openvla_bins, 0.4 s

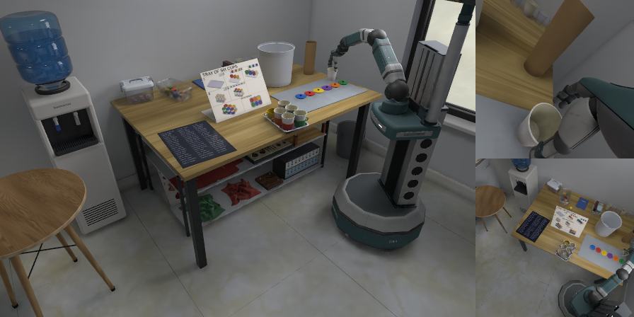R 687 -658 2400, 2 83 56, -17 -55 82, 82, tips 15 -2 124, 21 95 125, 4 96 125. Base. Camera 1678, -4 -83 -56

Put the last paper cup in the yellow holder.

128 138 135 128 128 128 203 128 132 128 128 124 128 128 126 128 128 128 128
